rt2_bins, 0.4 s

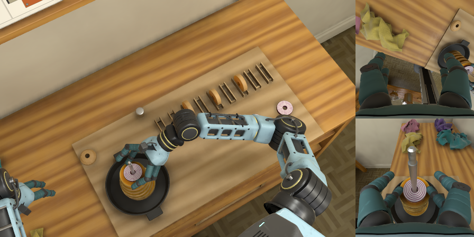R 486 -50 183, 30 79 -53, 93 -36 -1, 78, tips 19 -48 131, 19 46 131, -19 33 132, -19 -34 132. L 596 203 293, 0 0 -100, 0 -100 0, 112, tips 19 66 131, 19 -66 131, -19 -66 131, -19 66 131. Base. Camera 145 127 1408, 25 -29 -92, -78 -62 -2

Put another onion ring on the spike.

0 127 125 129 128 128 128 54 128 128 128 128 128 128 128 141 128 128 115 128 128 128 128 128 128 128 0 128 128 128 128 128 128 128 128 128 128 128 128 128 128 128
